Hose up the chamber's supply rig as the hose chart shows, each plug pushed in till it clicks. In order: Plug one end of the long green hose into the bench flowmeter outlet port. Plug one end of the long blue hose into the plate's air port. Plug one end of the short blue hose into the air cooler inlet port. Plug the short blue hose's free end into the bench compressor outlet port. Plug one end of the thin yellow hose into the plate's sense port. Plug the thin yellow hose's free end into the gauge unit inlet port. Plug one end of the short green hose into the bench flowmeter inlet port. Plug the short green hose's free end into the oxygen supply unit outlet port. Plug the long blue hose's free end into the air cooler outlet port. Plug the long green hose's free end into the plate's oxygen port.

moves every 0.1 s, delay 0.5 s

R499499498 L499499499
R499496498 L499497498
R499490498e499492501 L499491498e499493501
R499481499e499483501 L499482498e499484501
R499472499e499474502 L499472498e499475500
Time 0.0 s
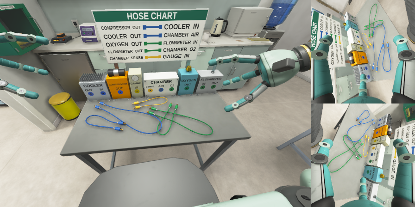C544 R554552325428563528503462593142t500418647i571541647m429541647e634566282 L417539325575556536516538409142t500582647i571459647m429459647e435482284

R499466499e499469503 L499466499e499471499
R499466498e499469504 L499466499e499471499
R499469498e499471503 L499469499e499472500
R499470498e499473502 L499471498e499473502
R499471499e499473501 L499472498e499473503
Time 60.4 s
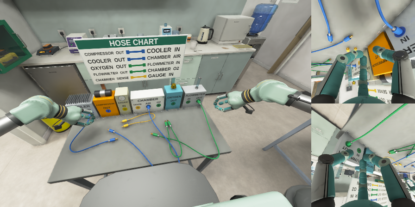C545 R588614365463580547413488452018t500466646i508504647m493504647e639558273 L410626346535585540413512548017t500534646i507496647m492496647e361572258

L530514480501526498500
L528519482501526498500
L525522484501524498500
L518524488501521498500
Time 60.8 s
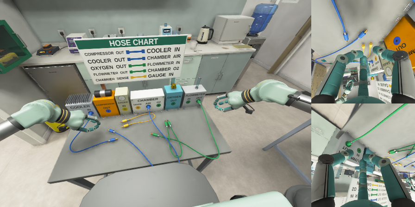C544 R588614365463580547413488452018t500466646i508504647m493504647e639558273 L419627339545583532428512568017t500534646i507496647m492496647e361574257

L511521492501517498500
L504514496500511499500
L501507498
hold
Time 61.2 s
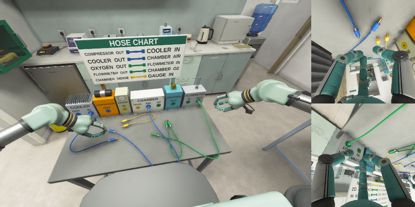C544 R588614365463580547413488452018t500466646i508504647m493504647e639558273 L430632331555582518453512588017t500534646i507496647m492496647e363578259

hold
hold
L497507498
L494516498501499500500
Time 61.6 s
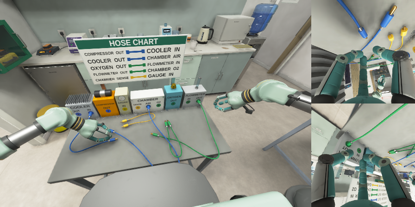C545 R588614365463580547413488452018t500466646i508504647m493504647e639558273 L435639328559580506473512595017t500534646i507496647m492496647e366583263

L493528497501498500500
L494535498
L497532498e506513500
L498525498500499500500
L499514498
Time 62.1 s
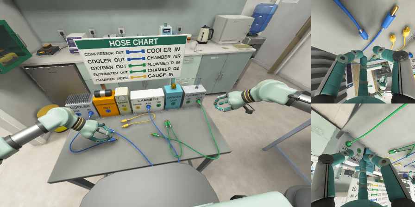C544 R588614365463580547413488452018t500466646i508504647m493504647e639558273 L435641328559580505474513596017t500534646i507496647m492496647e367584263

hold
hold
hold
hold
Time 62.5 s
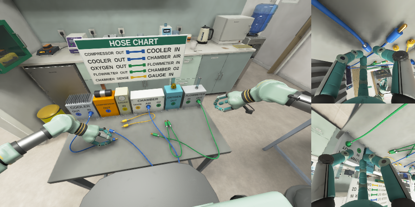C544 R588614365463580547413488452018t500466646i508504647m493504647e639558273 L433651328559580506473512596017t500534646i507496647m492496647e368588262

Lt500496500i496502500m504502500
hold
Lt500496501
Lt500496500
Lt500495500
Lt500495500
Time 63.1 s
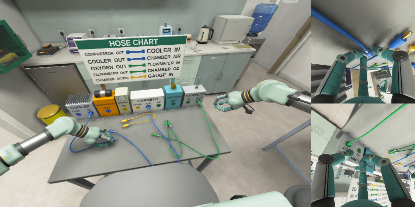C544 R588614365463580547413488452018t500466646i508504647m493504647e639558273 L433654327559580507472512595017t500534646i507496647m492496647e369590262

Lt500495498i490505494m510504494
Lt500483493i476513482m524512482
Lt500473485i465520466m535518467
Lt500471484i463521462m537519463
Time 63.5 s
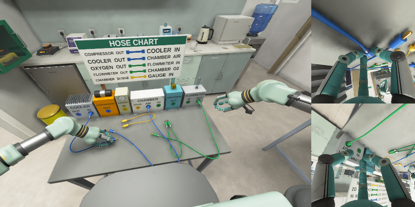C545 R588614365463580547413488452018t500466646i508504647m493504647e639558273 L433654327559580507472512595013t500529647i506497648m493498648e369590262

Li463521462
hold
Lm537520463
hold
